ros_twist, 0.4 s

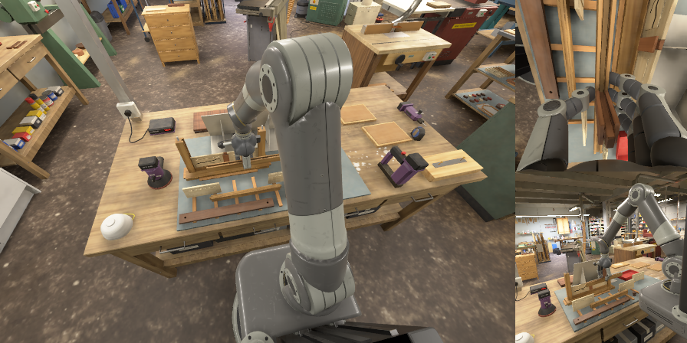R 572 92 177, 8 0 -100, 100 2 8, 14, tips 0 -20 176, 30 17 178, 0 17 178, -30 17 178. Base. Head -11 53. Camera 12 143 847, 59 -11 -80, -19 -98 0

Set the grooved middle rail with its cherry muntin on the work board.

twist: {linear: {x: -0.008, y: -0.010, z: -0.159}, angular: {x: 0.00, y: 0.00, z: 0.00}}
gripper: {position: 0.000}
thumb: {thumb_x: 0.000, thumb_y: 0.000, thumb_z: 0.000}
index: {index_x: 0.000, index_y: 0.000, index_z: 0.000}
middle: {middle_x: 0.000, middle_y: 0.000, middle_z: 0.000}
ring: {ring_x: 0.000, ring_y: 0.000, ring_z: 0.000}
cmd_vel: {linear: {x: 0.000, y: 0.000}, angular: {z: 0.000}}
head: {pan: 0.00, tilt: 0.00}
